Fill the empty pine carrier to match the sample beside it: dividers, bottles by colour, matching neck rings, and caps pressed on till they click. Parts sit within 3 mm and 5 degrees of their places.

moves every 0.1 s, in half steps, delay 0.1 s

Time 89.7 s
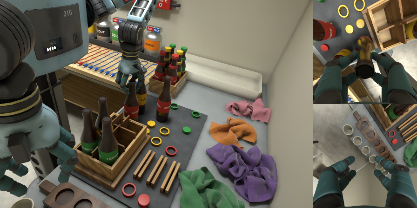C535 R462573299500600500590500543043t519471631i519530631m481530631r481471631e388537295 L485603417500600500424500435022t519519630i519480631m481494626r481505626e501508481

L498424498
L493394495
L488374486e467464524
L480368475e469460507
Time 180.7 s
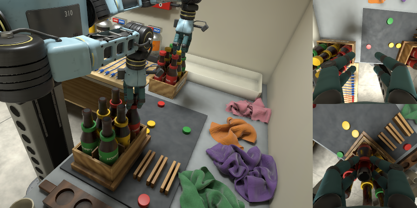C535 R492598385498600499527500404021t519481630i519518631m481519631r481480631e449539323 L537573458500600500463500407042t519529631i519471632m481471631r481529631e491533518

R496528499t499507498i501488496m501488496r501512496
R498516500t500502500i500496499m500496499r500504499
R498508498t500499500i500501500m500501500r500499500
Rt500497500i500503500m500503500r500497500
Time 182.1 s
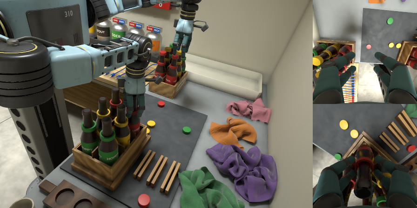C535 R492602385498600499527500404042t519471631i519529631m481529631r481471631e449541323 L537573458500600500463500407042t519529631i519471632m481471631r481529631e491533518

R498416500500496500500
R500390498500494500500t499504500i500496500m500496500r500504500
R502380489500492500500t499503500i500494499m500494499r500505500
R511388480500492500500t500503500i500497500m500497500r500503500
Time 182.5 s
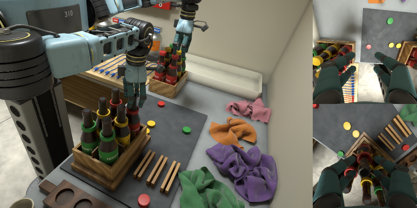C535 R492588385498600499530500405037t518473631i519527631m481527631r481473631e448535323 L537573458500600500463500407042t519529631i519471632m481471631r481529631e491533518

R524428462500492500500t500503500i500494499m500494499r500505499e491468495
R537472445500492500500t500500501i500500501m500500501r500500501
R544514436500494500500i500501500m500501500
R544540434500494500500t500499500r500499500
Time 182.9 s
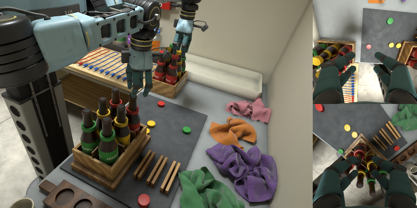C535 R497580378498600500534500406034t518474631i519524631m481524631r481475631e447532322 L537573458500600500463500407042t519529631i519471632m481471631r481529631e491532518

R545562428500494500500i500501500
R545578417500492498500
R543592406500490498500
R538598398499490496500
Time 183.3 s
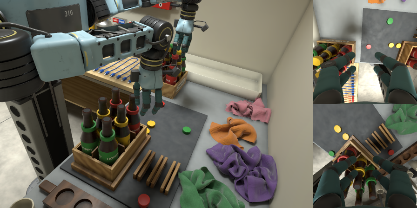C535 R505591367498600500537501407035t519474631i519525631m481526631r481475631e446538319 L537573458500600500463500407042t519529631i519471632m481471631r481529631e491532518

R529600392500490498500e479542473
R520600389500490498500e475542474
R510600387500490498500e475540474
R504598388499490496500e473540474
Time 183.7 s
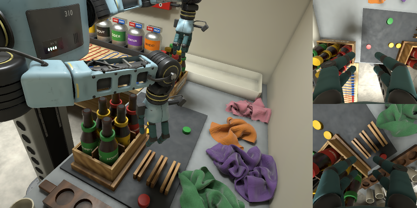C535 R509606350498600500542501409035t519474631i519525631m481526631r481475631e442544315 L537573458500600500463500407042t519529631i519471632m481471631r481529631e491532518

R496594391499492496500
R489592398499492496500
R487598407500492498500
R487604419500490498500
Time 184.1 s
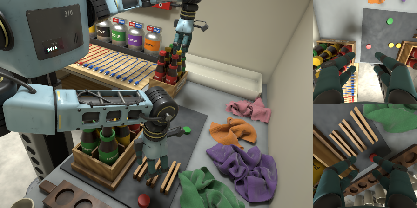C535 R509621335499600501546501411035t519474631i519525631m481526631r481475631e437551311 L537573458500600500463500407042t519529631i519471632m481471631r481529631e491532518

R488598439
R492582463498494498500
R495554483
hold
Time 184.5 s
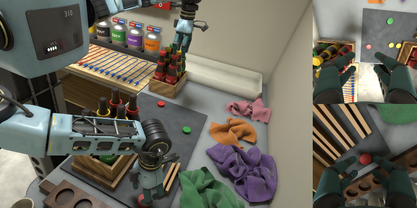C535 R508635327499600500549501413035t519474631i519525631m481526631r481475631e436557312 L537573458500600500463500407042t519529631i519471632m481471631r481529631e491532518

hold
hold
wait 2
R496506501
R496514501
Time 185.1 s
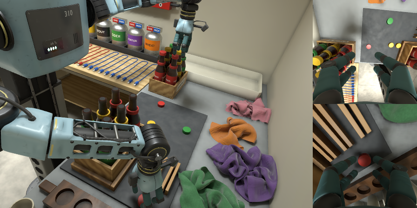C535 R508636327500600500550500413035t519474631i519525631m481526631r481475631e436558312 L537573458500600500463500407042t519529631i519471632m481471631r481529631e491532518

R496526501
R498536500t500505500i500495500m500496500r500504500
R498536500
R498530498t500505500i500495500m500496500e508510511
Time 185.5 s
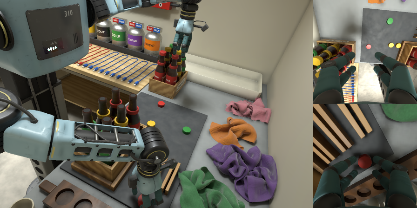C535 R508640327500600500550500413031t519476631i519524631m481524631r481476631e437560313 L537573458500600500463500407042t519529631i519471632m481471631r481529631e491532518

R496520501t500505500i500495500m500496500r500504500
R498512500t500505500i500495500m500496500r500504500
Rt500505500i500495500m500496500
Rt500505500i500495500m500496500r500504500
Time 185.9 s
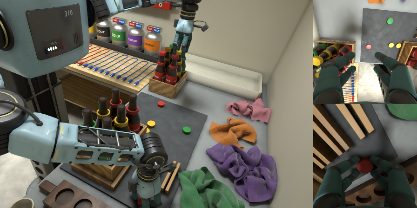C535 R508644327500600500550500413019t519483631i519518631m481520631r481481631e438561314 L537573458500600500463500407042t519529631i519471632m481471631r481529631e491532518

Rt500505500i500495500m500496500
R496500499t500505497i500491496m500491497r500509497
Rt500511494i500481491m500481492r500518492
Rt500516492i500474486m500473487r500526487
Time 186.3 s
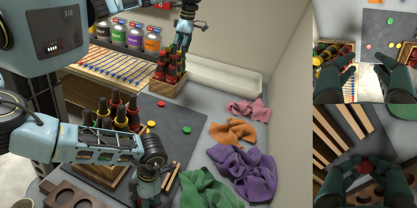C535 R508644327500600500550500413010t519487630i519513630m481517630r481483630e437561314 L537573458500600500463500407042t519529631i519471632m481471631r481529631e491532518

R498496498t500512495i500480490m500478490r500522490
R498478500t500510496i500482492m500480491r500521491
R498452500502498500500
R498416500502494500500t499510496
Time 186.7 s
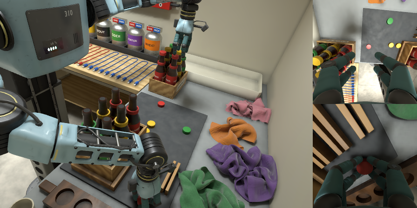C535 R508642327500600500550500413007t519488629i519512629m481515630r481484630e437559313 L537573458500600500463500407042t519529631i519471632m481471631r481529631e491532518

R498386500502490500500
R498364498500488500500t499511495i500480490m500478489r500523489e488438478
R496354501500486500500t499512495i500479489m500477488r500525488e488436480
R494350503500486500500e493430485
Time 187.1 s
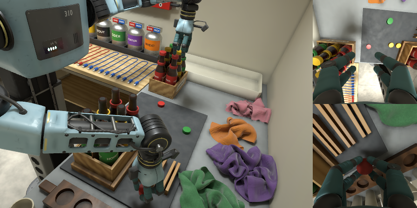C535 R508623327501600500554500416007t519488629i519512629m481515630r481484630e434551309 L537573458500600500463500407042t519529631i519471632m481471631r481529631e491532518

R491348508500486502500
R487350520500486502500
R478356538500486502500
R466372562500486502500
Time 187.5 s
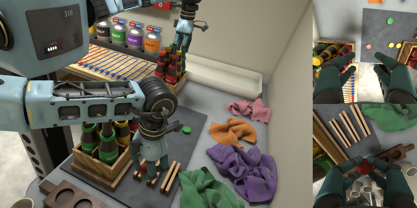C535 R507601329501600500560499420007t519488629i519512629m481515630r481484630e432542307 L537573458500600500463500407042t519529631i519471632m481471631r481529631e491532518

R455390584500486502500
R446414604500486502500
R441434619500486502500e508470509
R436452628500486502500e514474514
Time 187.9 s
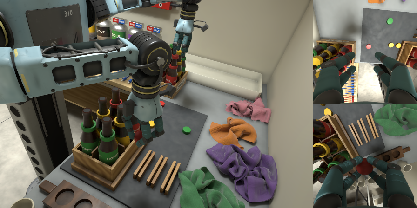C535 R500586343501600500566499425007t519488629i519512629m481515630r481484630e432536307 L536573458500600500463500407042t519529631i519471632m481471631r481529631e491532518

R433464633500486502500e522472521
R431472635500486502500
R431476635502486502500
R429478635502486502500
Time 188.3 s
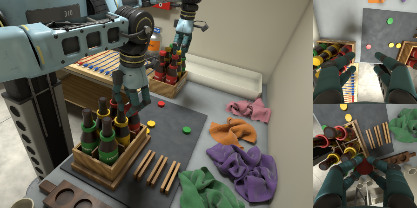C535 R490581364501600499571499430007t519488629i519512629m481515630r481484630e435532310 L537573458500600500463500407042t519529631i519471632m481471631r481529631e491532518

R429480635502486502500
R431486633502486502500
R436494624502488502500
R449508598502490502500i501480490m501477488r501524488
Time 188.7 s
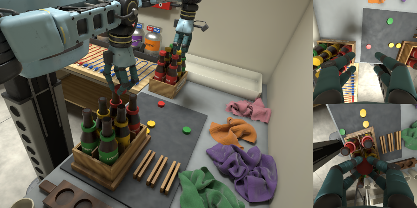C535 R480578384501600499576499435007t519488629i519512629m481515630r481484630e442529318 L537573458500600500463500407042t519529631i519471632m481471631r481529631e491532518

R464520567
R480520536
Rt499509497i501484493m501480491r501522490
Rt499506498i501488495m501485493r501518492
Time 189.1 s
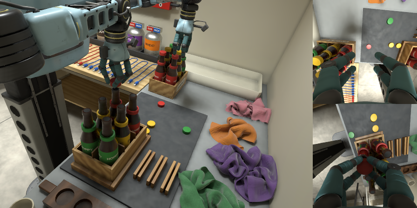C535 R476581392500600500578500437007t519488629i519512629m481515630r481484630e446530322 L537573458500600500463500407042t519529631i519471632m481471631r481529631e491532518

R494502501i501488495m501484493r501518492
Rt499507497i501487495m501484493r501518492
Ri501487495m501484493r501518492
hold
R498506500
